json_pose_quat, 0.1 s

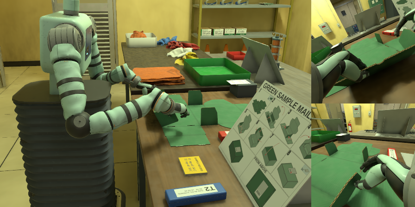R 466 -173 71, -3 71 -71, 100 4 0, 36, tips 11 15 104, 18 63 105, 4 63 105. L 377 16 56, 22 -40 -89, -97 -13 -19, 0, tips 12 -31 103, 17 -40 104, 6 -43 103. Base. Camera 298 -1347 564, 6 93 -35, 100 -7 0
{"right": {"position": [0.466, -0.173, 0.071], "rotation": [0.276, -0.641, -0.666, -0.264], "gripper": 0.036, "thumb": [0.011, 0.015, 0.104], "index": [0.018, 0.063, 0.105], "middle": [0.004, 0.063, 0.105]}, "left": {"position": [0.377, 0.016, 0.056], "rotation": [0.073, 0.719, -0.655, 0.223], "gripper": 0.000, "thumb": [0.012, -0.031, 0.103], "index": [0.017, -0.040, 0.104], "middle": [0.006, -0.043, 0.103]}, "base": [0.000, 0.000, 0.000]}

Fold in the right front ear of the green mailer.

{"right": {"position": [0.463, -0.135, 0.072], "rotation": [0.275, -0.641, -0.665, -0.265], "gripper": 0.034, "thumb": [0.013, 0.016, 0.104], "middle": [0.004, 0.064, 0.105]}, "left": {"position": [0.377, 0.016, 0.055], "rotation": [0.074, 0.718, -0.655, 0.222], "thumb": [0.018, -0.061, 0.086], "index": [0.015, -0.019, 0.091], "middle": [0.004, -0.033, 0.098]}}
